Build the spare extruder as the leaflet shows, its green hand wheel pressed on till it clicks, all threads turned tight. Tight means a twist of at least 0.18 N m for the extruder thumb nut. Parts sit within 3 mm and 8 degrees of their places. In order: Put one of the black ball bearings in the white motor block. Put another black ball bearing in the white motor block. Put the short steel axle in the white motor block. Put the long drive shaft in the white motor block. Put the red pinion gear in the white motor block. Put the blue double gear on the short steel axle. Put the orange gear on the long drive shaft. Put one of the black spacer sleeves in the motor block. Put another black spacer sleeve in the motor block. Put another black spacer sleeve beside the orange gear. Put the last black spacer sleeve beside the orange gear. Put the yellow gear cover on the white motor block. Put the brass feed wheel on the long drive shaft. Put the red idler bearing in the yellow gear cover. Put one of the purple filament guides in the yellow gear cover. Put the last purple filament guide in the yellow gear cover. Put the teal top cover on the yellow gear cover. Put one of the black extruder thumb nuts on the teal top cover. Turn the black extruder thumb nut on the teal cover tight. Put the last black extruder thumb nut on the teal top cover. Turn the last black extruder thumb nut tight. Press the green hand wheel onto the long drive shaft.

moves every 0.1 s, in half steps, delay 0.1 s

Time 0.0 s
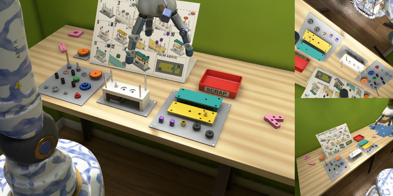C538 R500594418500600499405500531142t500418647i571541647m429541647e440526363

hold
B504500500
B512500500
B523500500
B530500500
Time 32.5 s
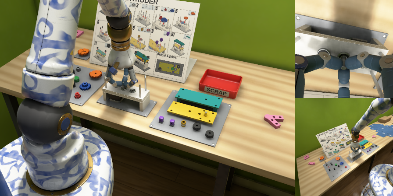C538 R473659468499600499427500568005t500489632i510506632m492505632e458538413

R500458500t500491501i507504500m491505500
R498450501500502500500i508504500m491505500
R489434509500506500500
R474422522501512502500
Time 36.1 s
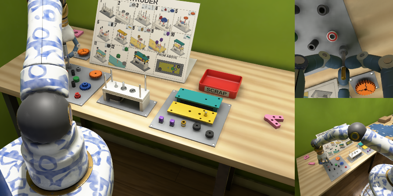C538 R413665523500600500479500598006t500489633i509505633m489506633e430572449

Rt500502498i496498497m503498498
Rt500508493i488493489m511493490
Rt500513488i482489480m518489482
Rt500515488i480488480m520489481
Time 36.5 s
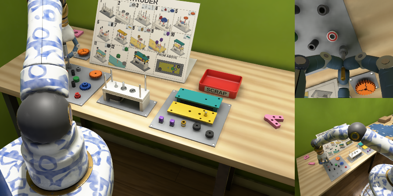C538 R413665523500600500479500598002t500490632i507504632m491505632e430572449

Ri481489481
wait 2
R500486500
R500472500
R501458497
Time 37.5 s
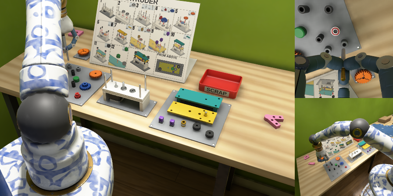C538 R414654522500600500479500598002t500491632i507504632m491505632e431567446

R567440440500502500500t500511491i484490485m516491486
R579456430t500513490i483489483m518490484
R585466424t500514489i481488481m520489482
R586478421
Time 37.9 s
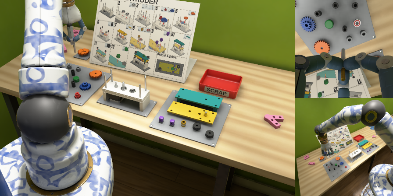C538 R427640511500600501480499598002t500491632i507504632m491505632e437551434

R586482421
R587486423
R589490422
R590494421
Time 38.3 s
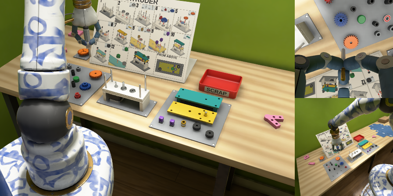C538 R444636495500600501480499598002t500491632i507504632m491505632e445540420

R589498422
R589502422497502499500
R587506423
R586516426
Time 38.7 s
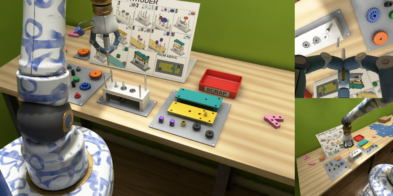C538 R463636479500600501481499598002t500491632i507504632m491505632e449534408

R579530430499500498500
R560542448
R536548470
R515540486
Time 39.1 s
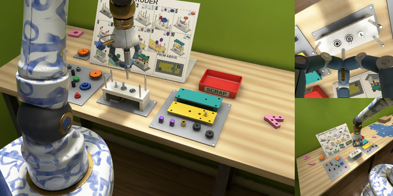C538 R478641465500600501481499598002t500491632i507504632m491505632e453532402

R504528495
R502514499t500513490i483489483m518490484
R500510500t500510493i486492488m514492489
hold
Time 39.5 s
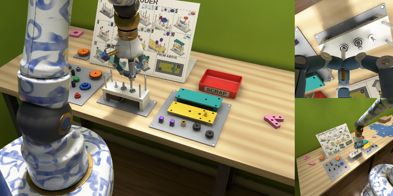C538 R480648463500600500481500598002t500491632i507504632m491505632e454533405

hold
Rm514492488
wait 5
R501500502
R501502502501500497500
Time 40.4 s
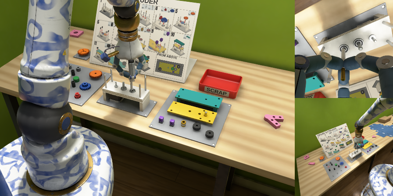C538 R480648463500600500481500598002t500491632i507504632m491505632e455533405

R502504503502500496500
R502504503505500497500
R501506502503500498500
R500508500
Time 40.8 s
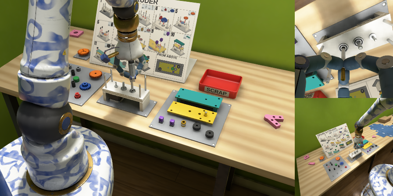C538 R481649464502600502481498598002t500491632i507504632m491505632e454533405

R500512500
R500512500
R500510500
R500510500
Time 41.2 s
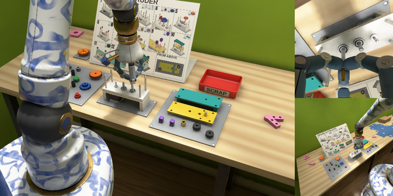C538 R481651464502600502481498598002t500491632i507504632m491505632e455534407

R500510500
R500510500
R500510500
R500512500
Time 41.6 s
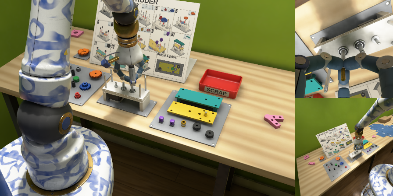C538 R481653464502600502481498598002t500491632i507504632m491505632e455534408

R501510502
R500500500t500511492i485490486m516491486
Rt500512491i484490485m517491485
hold
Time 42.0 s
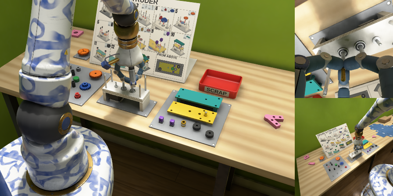C538 R481654464502600502481498598002t500491632i507504632m491505632e456535408

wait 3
Rt500510492i487491488m514492488
R500502500t500504497i494496496m506497496
Rt500499500i500500501m500500501
R502500499t500499500i501501500m499501500
R502488499t500498500i502501500m498501500
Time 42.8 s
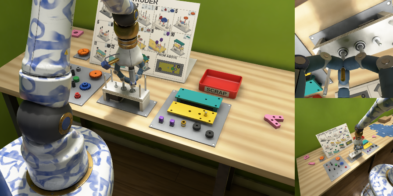C538 R481654464502600503481498598003t500490632i507504632m491505632e456535408

R500470500t500498500i502501500
R492446502t500495500i505503500m496502500
R480434502t500489500i511506500m491505500
R453440507498500501500m491505500
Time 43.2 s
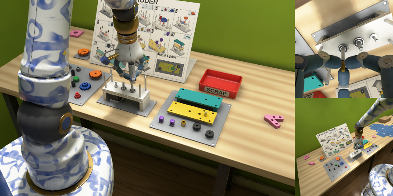C538 R480648464503600503481498598009t500487632i509506633m488506632e454533405

R425456514498498501500t500493500i508505500
R407488520498498501500
R403516520i502501500m499501501
R403536520498498504500
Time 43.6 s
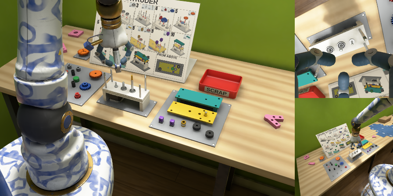C538 R467639467503600502480499598029t500477632i519511633m480511632e448531400

R404544519
R408550517
R411556518499498503500
R415560518
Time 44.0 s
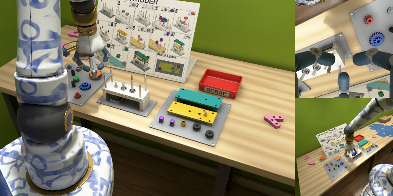C538 R447648471502600501479500598031t500477632i520512633m480512633e445533407

R426564516
R448562510
R471556506
R489542502
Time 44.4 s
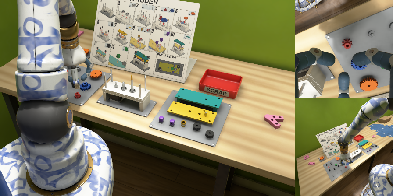C538 R432661474501600500478500598031t500477632i520512633m480512633e440539418

R497528499499498503500
R502514499
R503504501500500500500
R500500500
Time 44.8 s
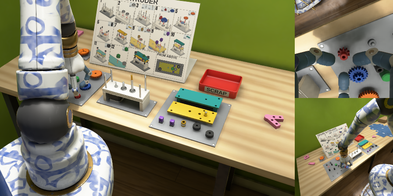C538 R430668474500600500478500597031t500477632i520512633m480512633e440542423

hold
hold
hold
R500508500t500502501i498499500m502499500
R500516500t500505501i496497500m505497500
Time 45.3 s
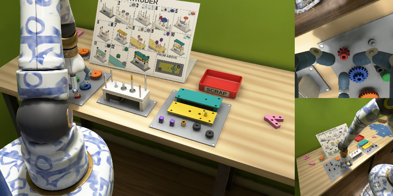C538 R430668474500600500478500598031t500477632i520512633m480512633e439542423

R500520500t500505500i496497500
R500520500t500505500i495497500m505497500
R501516502t500504500i495498500m505497500
R501510502i495498500m505497500
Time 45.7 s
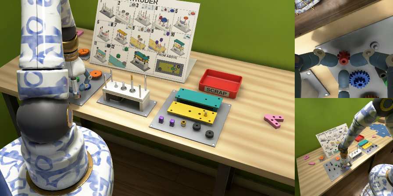C538 R430672474500600500478500598021t500482633i516509633m484509633e439544426

R500506500t500504500i495498500m505497500
Rt500504500i495497500m505497500
Rt500505500i495497500m505497500
Rt500501499i498498498m503498498
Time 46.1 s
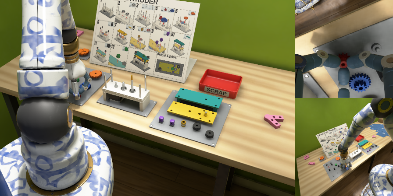C538 R430673474500600500478500598010t500486633i511507633m489506633e439544427

Rt500504496i493496494m507496494
Rt500508493i489493490m512493489
Rt500506495i492495493m508496493
Rt500505497i493496495m507496495
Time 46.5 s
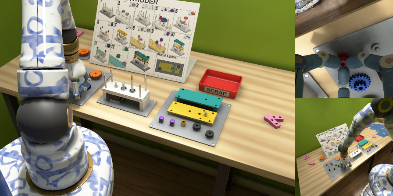C538 R430673474500600500478500598008t500486632i510506633m491505633e439544427

Rt500505496i492496494m507496494
Rt500506496i492495494m508495494
R500498500i491495493m508495493
R500488500t500507496i491494493m509494493
R500472500t500508495i490494492m510494492
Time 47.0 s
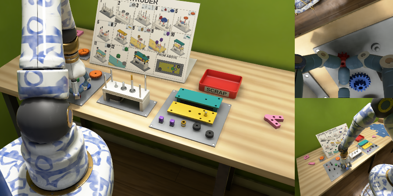C538 R430673474500600500478500598008t500486632i510506632m491505632e439544426

R502446499
R508426498t500509494i489493491m511493491
R520410498500498500500
R535404496
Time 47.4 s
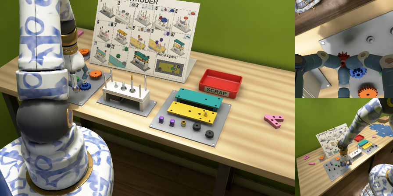C538 R431663474500600500478500598008t500486633i510506632m491505632e440539420

R553410495500498500500
R570420493
R584434492
R593448492
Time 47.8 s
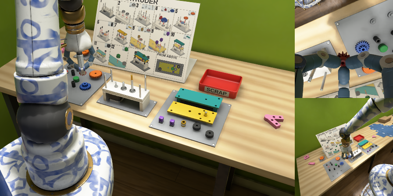C538 R441645473500600501477499597008t500486633i510506632m491505632e444533407

R600470492499498498500
R598492493
R573526494
R542550496
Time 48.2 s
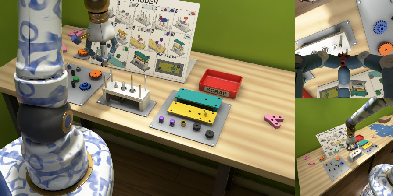C538 R461637472500600501476499597008t500486633i510506632m491505632e448532403

R518556499
R505544501
R500536500
R497530499
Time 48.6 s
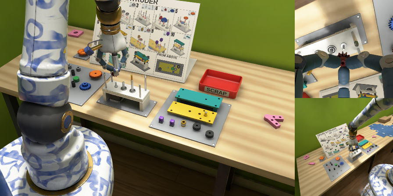C538 R467647471500600500476500597008t500486633i510506632m491505632e451534408

R498522501
R500510500
R500504500
Rt500509493m510493492
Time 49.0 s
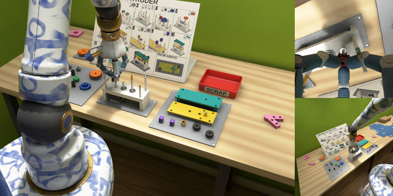C538 R466652471500600500476500597008t500486633i510506632m491505632e452535411

hold
hold
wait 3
R500502500
R501506502498498501500
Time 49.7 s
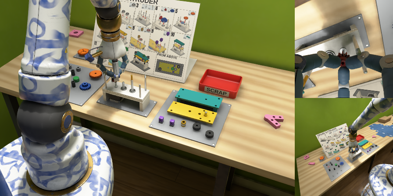C538 R466652471501600500476500597008t500486633i510506632m491505632e452535411

R501508502
R500508500500500500500
R500508500
R500510500
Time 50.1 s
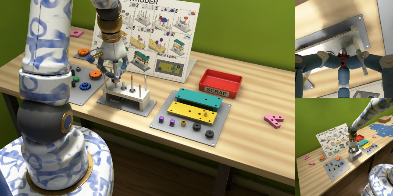C538 R466654471500600500475500597008t500486633i510506632m491505632e452536412

R500510500
R500510500
R500510500
R500512500
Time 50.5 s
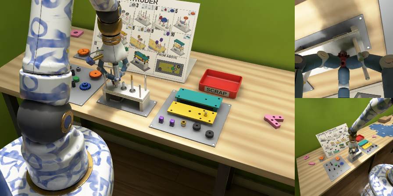C538 R467656471500600500475500597008t500486632i510506632m491505632e453537413

R500510500
R499510498
R499508498
Ri490492491m509492492
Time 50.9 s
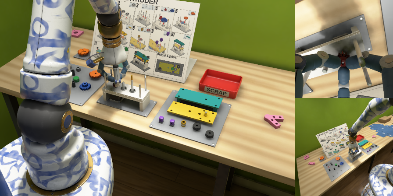C538 R467658471500600500475500597008t500486632i510506632m491505632e453538415

R500500500
hold
hold
hold
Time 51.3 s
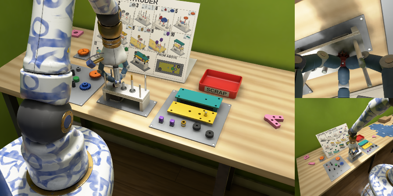C538 R466658471500600500475500597008t500486632i510506632m491505632e453538415

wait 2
R501502497t500506496i493494495m506495495
Rt500502499i498499499m502499499
R499504498t500499500i501500500m499500500
R500500500t500498500i501501500m499501500
R500488500t500497500i502501500m498501500
